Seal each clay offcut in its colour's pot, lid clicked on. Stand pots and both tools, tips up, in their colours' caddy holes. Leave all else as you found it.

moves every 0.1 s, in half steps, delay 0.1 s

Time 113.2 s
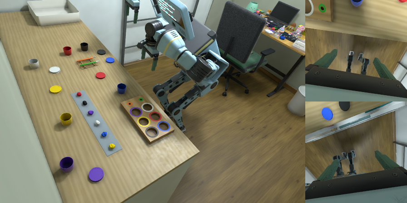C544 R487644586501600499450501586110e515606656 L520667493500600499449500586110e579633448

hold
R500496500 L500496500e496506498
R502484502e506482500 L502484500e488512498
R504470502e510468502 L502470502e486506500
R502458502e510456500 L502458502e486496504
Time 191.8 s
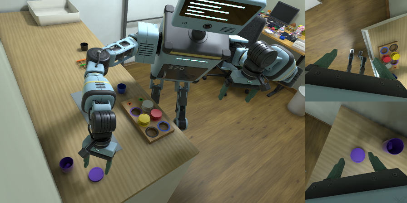C544 R476686339492595471403500525072e462628429 L607631398500600500400500495110e669610428

R496530498
R496544498e500524500
R498548498e500528500
R498540500
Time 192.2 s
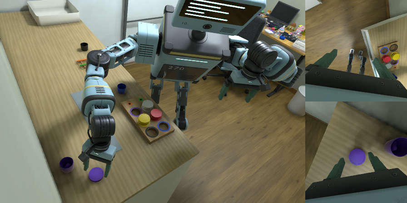C544 R476695338492596472403500525072e463632428 L607631398500600500400500495110e669611428

R500524498
R500512500
hold
hold
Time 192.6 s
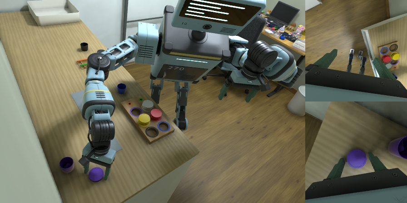C544 R475698338492596471403500525072e463634428 L607631398500600500400500495110e669610428

R500500500500500500472
hold
hold
hold
hold
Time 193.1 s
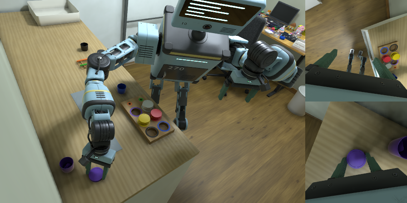C544 R475698338492596471403500525056e463634428 L607631398500600500400500495110e669611428

hold
R500480500
R496456500500502500500
R478434504500510500500
R456426510500518500500
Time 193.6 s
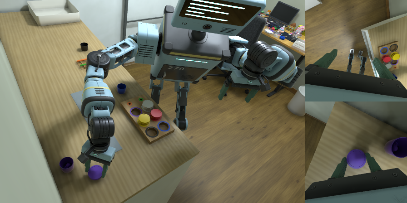C544 R475692338492595471404500527056e463632428 L607631398500600500400500495110e669611428

R430434514502524498500
R412454516502524498500
R406474516500522500500
R414488516500518502500
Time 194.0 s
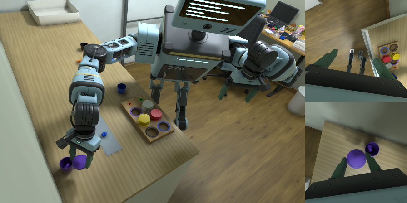C544 R459679341488596474409501542056e459626432 L607631398500600500400500495110e669611428

R436496512500512502500
R462500506
R482500502
hold
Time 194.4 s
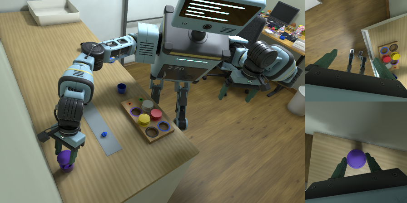C544 R447678343486596474413500549056e456625434 L607631398500600500400500495110e669611428

hold
hold
R500520500e498518500
R502538500e496526502
R500546500e498520500
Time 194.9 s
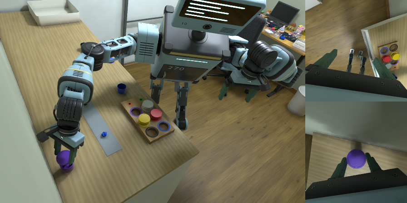C544 R446681344485596475413500549056e455628435 L607631398500600500400500495110e669611428

R502538498
R502532498
R500528502
R500528502
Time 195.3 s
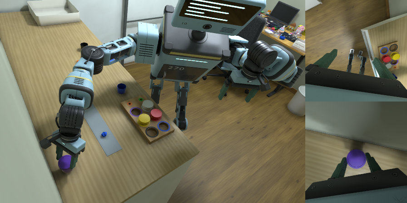C544 R447688343485595474413500549056e455630434 L607631398500600500400500495110e669610428

R500534500
R500532500
hold
hold
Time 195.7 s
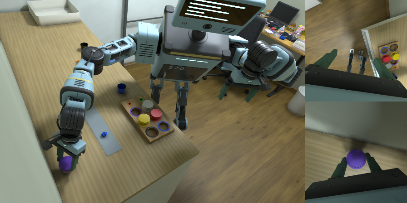C544 R447690343485595473413500549056e455631434 L607631398500600500400500495110e669610428

hold
R496498502
R498474506504498500500
R510442516504486500500
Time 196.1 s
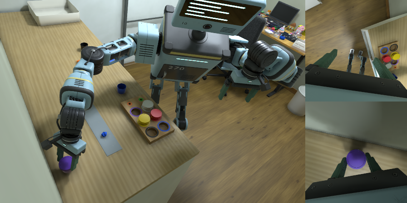C544 R447690344486595474413500549056e455631434 L607631398500600500400500495110e669611428

R526420532506472500500
R544432554510460500500
R558458570512450500500
R562480576510446500500e458498548
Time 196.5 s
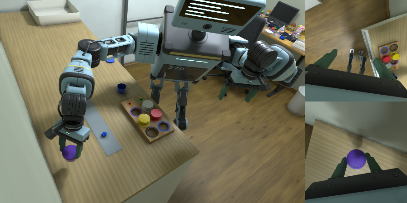C544 R454675352491597476404498527056e448623443 L607631398500600500400500495110e669610428

R560490576510446500500e464506546
R560498576508446498500
R560500574508446498500
R560500572506446498500
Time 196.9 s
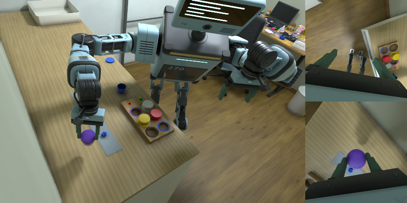C544 R465673366499598480400497491056e442624450 L607631398500600500400500495110e668611428

R560502572506446496500
R558502572504446496500
R558502572502446496500
R558502572502446494500
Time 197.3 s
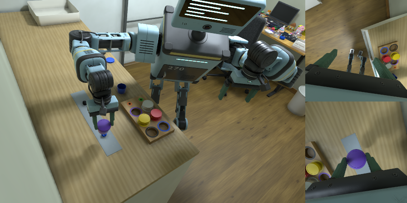C544 R480673384509598484414500449056e437625460 L607631398500600500400500495110e668611428

R560500572500444494500
R560500574498444494500
R562500574498446492500e488512522
R564500578498448492500e490514520
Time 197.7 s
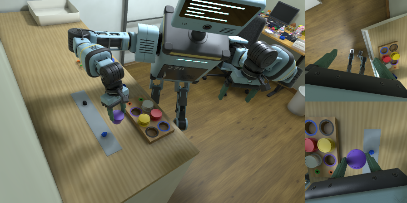C544 R491673398517598488438502421056e434626464 L607631398500600500400500495110e668611428

R566502580496448492500
R564502578494452492500
R558500570494460492500
R540500552498476496500
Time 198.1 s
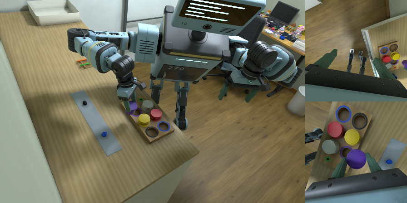C544 R505673415526596493472501404056e433628468 L607631398500600500400500495110e669611428

R526500532500490498500
R512500514
R504500504
hold
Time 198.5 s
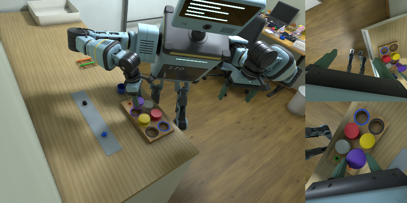C544 R512673423529596495484500401056e433627469 L607631398500600500400500495110e669611428

hold
R496520500
R492540500
R492552500
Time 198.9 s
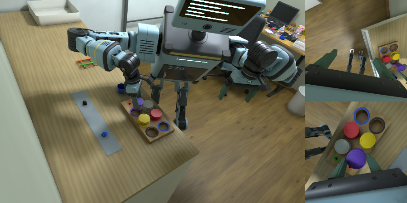C544 R511676423529596495483500401056e432628469 L607631398500600500400500495110e669611428

R496550500
R498542500
R498532500500500500510
R498518500500500500508
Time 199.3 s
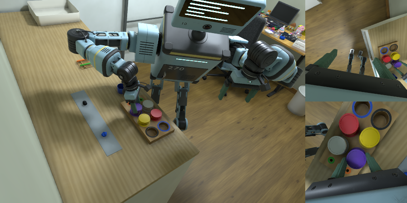C544 R510686423529595495483500401056e432630470 L607631398500600500400500495110e669611428

hold
hold
hold
hold
R496482500
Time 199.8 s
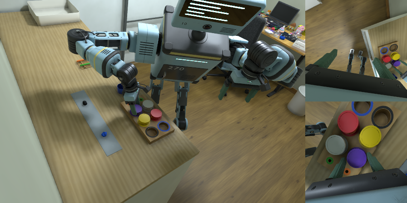C544 R510687423529595495483500401064e432631470 L607631398500600500400500495110e669611428

R488466502
R456468506502508504500
R422482510506518508500
R402492512508524512500
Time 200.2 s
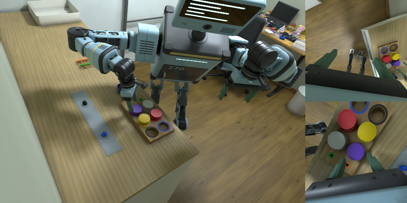C544 R504682424527596495479501402064e431630474 L607631398500600500400500495110e669611428

R396496512510528514478
R394500514510532514500
R396500514510532514500
R396502512508532516500
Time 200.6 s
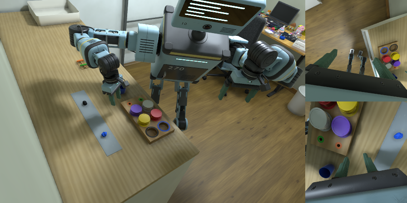C544 R481681427517598497458505409042e428634489 L607631398500600500400500495110e669611428

R398502512506532516500e498508544
R394504512506532516500e498502544
R396506514506528516500
R404512512504524512500
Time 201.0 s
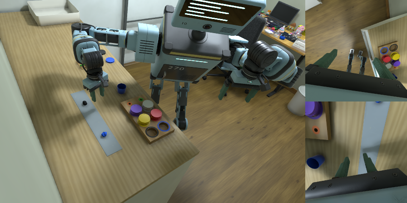C544 R459682429506600499438503422042e428636500 L607631398500600500400500495110e669610428

R418516508502518510500
R446520506
R472520504
R490512502
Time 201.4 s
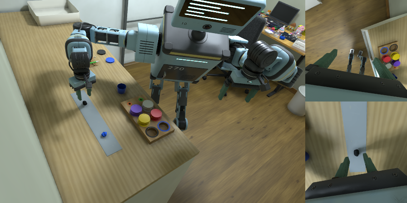C544 R444685431500600500430501428042e428638505 L607631398500600500400500495110e669611428

hold
hold
R500512500
R502526500
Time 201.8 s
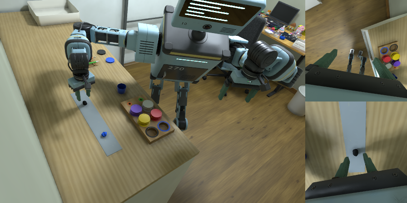C544 R443687431500600500430500428042e428638506 L607631398500600500400500495110e669611428

R502538502
R502542502
R500534500
R500520500
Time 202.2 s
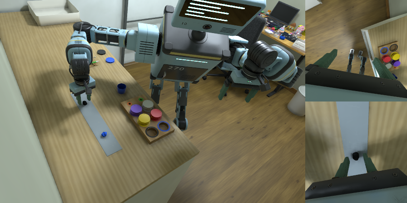C544 R443694432500600501430500428042e428638507 L607631398500600500400500495110e669611428

R500510500
hold
R500500500
R500498500500500500469
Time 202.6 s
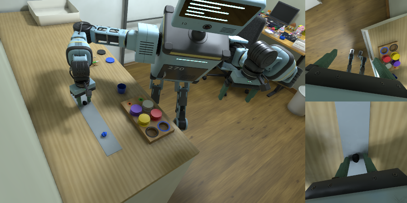C544 R443696432500600500430500428042e428639507 L607631398500600500400500495110e669611428

hold
hold
hold
hold
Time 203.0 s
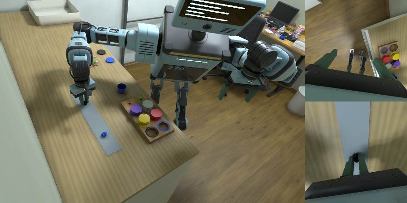C544 R443696432500600500430500428015e428639507 L607631398500600500400500495110e669611428

hold
R500502500500500500496
R500502500500500500505
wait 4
R500486500500500500507
R498466500500502500500
R494444498500508500500
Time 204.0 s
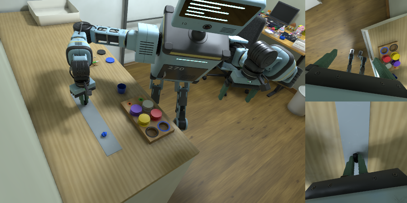C544 R443694432500600500430500428013e428639507 L607631398500600500400500495110e669611428

R486430494500514500500
R466428486500520500500e496488486
R448436482500522500500
R440458480500520500500
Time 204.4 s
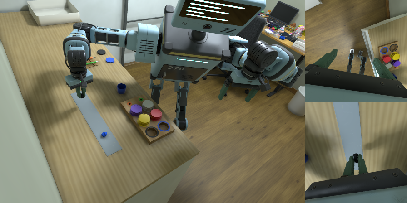C544 R438680430500600500422500437013e428637504 L607631398500600500400500495110e669610428

R442476480500516500500
R456490484
R472496490
R486500496
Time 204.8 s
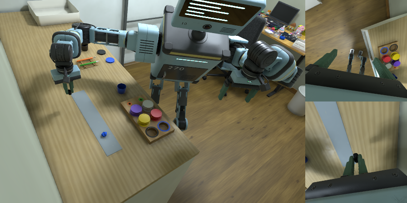C544 R428675426501600500417501445013e428636501 L607631398500600500400500495110e669610428

hold
hold
hold
B500500497
B499501489
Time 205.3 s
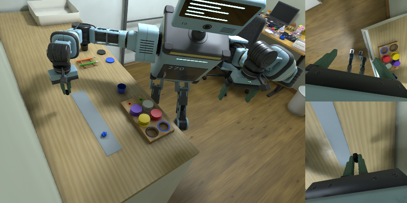C544 R426675426500600500417500444012e428636501 L607631398500600500400500495110e668610428

B498502478
B496503466
B495504455
B495504446
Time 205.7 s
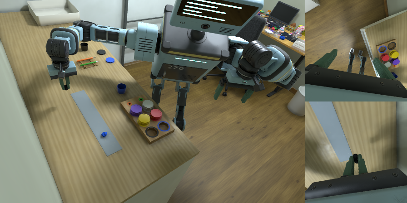C544 R421675436500600500414500450012e428636510 L600631397500600500400500501110e663610423

B494505438
B493506432
B493507427
B493507424
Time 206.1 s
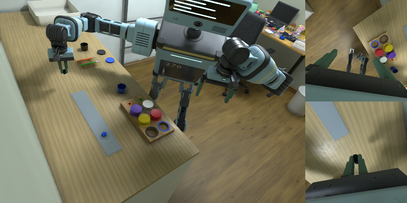C544 R411675468500600500406500466012e431636540 L579631397500600500402500519110e647610411

B493506423
B493506423
B493506426
B493506431
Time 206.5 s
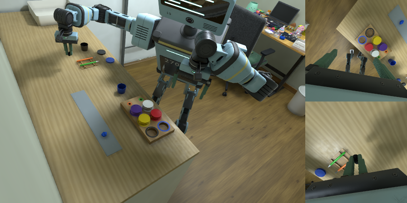C544 R406675515500600500400500492012e446636584 L551631403500600500410500544110e616610398

B494506438
B495505445
R500500498 B495504454
B496503464
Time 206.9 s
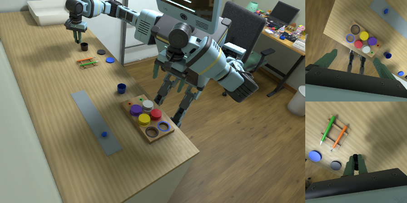C544 R410675545500600500400500508012e458636602 L534631410500600500419500558110e601610396

B498502476
B499501488
hold
hold
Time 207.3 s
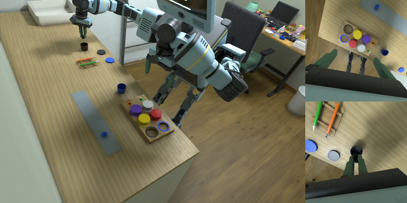C544 R414675559500600500401500516012e466636612 L527631415500600500424500565110e592610395

hold
hold
R500522502
R500544504
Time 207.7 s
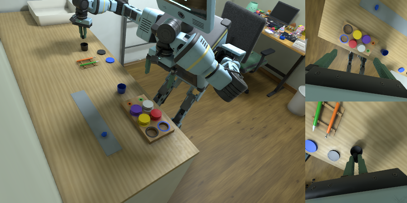C544 R413675558500600500401500516012e466636612 L527631415500600500424500564110e593610395

R500556504
R500558504
R500550502
R500536500500500500510
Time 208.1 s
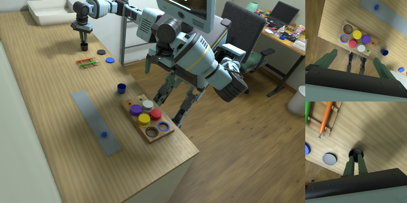C544 R414687559500600500401500516012e468638614 L527631415500600500424500564110e593611395

R500516500500500500508
R500504500
hold
R500502500500500500493
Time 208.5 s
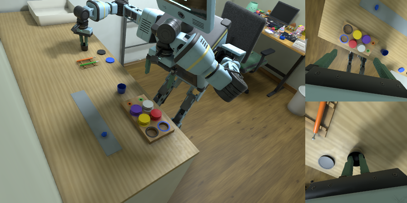C544 R414690559500600500401500516018e468638614 L527631415500600500424500564110e593610395

hold
hold
hold
R500480500
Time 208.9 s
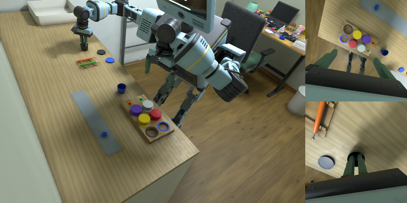C544 R414691559501600500401500516011e468638614 L527631415500600500424500564110e593610395

R506462500500502500500
R534458498500510500503
R566464496500520500500
R588478494500526500500e538506532
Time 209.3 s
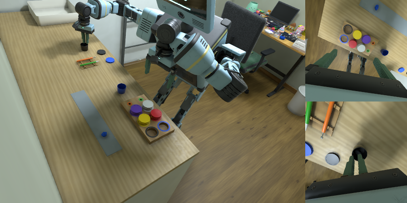C544 R419684559500600500402500521014e469638615 L527631415500600500424500564110e593610395

R594494492500528500540
R590512492500524500540
R576522494500518498540
R548526496500510498529
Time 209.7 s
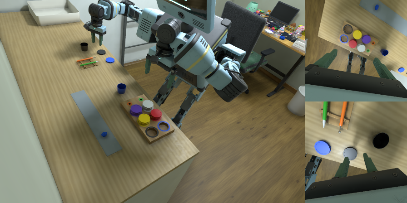C544 R438683557499600500408499539050e477640621 L527631415500600500424500564110e593610395

R522524498
R508514500
R504506500
hold
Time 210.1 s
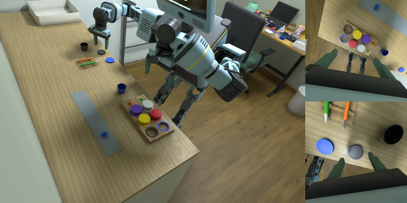C544 R443687557500600500409500542072e480641623 L527631415500600500424500564110e593610395

hold
R500514500
R500528500
R500540500
